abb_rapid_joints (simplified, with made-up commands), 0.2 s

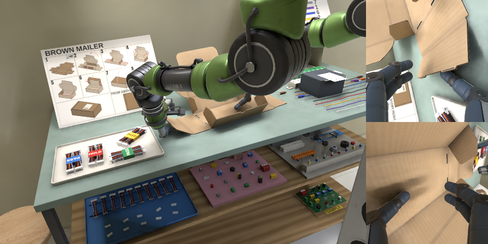R joints -20 12 69 3 -80 -73, 498 35 43, -2 69 -73, -3 73 69, 59, tips 0 -38 145, 12 38 146, -12 38 146. L joints 27 -9 89 13 -73 -63, 474 287 43, 68 -44 -58, -49 32 -81, 46, tips 0 31 144, 12 -32 146, -12 -32 146. Torso joints 760. Base. Camera -289 479 443, 84 -27 -47, -34 -94 -8
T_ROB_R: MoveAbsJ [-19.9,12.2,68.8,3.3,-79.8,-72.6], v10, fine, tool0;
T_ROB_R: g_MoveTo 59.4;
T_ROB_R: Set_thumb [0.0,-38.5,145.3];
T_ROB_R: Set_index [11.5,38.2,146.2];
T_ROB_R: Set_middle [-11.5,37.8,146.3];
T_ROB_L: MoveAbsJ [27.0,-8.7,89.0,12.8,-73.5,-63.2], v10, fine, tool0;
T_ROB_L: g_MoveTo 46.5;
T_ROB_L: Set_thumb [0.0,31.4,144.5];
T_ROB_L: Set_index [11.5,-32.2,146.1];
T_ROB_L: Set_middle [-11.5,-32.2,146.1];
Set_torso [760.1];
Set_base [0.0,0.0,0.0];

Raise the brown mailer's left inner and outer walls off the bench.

T_ROB_R: MoveAbsJ [-19.6,12.4,66.7,3.9,-77.8,-73.3], v50, fine, tool0;
T_ROB_R: g_MoveTo 89.8;
T_ROB_R: Set_thumb [0.0,-68.7,142.2];
T_ROB_R: Set_index [11.5,38.5,146.3];
T_ROB_R: Set_middle [-11.5,38.5,146.3];
T_ROB_L: MoveAbsJ [24.6,-9.4,91.2,13.7,-75.1,-65.0], v100, fine, tool0;
T_ROB_L: g_MoveTo 40.9;
T_ROB_L: Set_thumb [0.0,28.4,144.9];
T_ROB_L: Set_index [11.5,-29.0,146.0];
T_ROB_L: Set_middle [-11.5,-28.9,146.0];
Set_torso [759.1];
Set_base [0.0,-0.1,0.0];
